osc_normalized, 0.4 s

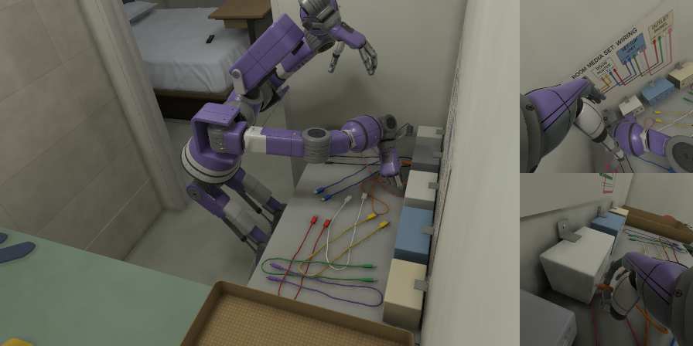R 648 -32 39, 35 0 -94, 1 -100 0, 0, tips 17 36 105, 23 57 109, 7 45 63, -10 43 56. L 481 -55 482, 0 0 -100, -100 0 0, 96, tips 15 12 123, 21 -106 124, 4 -106 125, -13 -107 122. Base. Camera 725 -1151 1015, -38 69 -62, 91 38 -15

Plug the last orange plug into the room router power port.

[0.035, 0.008, -0.003, 0.000, 0.000, 0.000, 1.00, 0.000, 0.000, 0.000, 0.006, -0.005, -0.005, 0.000, 0.000, 0.000, 0.000, 0.000, -0.007, 0.000, 0.000, 0.000, 0.000, 0.000, 0.000, -1.00, 0.000, 0.000, 0.000, 0.000, 0.000, 0.000, 0.000, 0.000, 0.000, 0.000, 0.000, 0.000, 0.000, 0.000, 0.000]
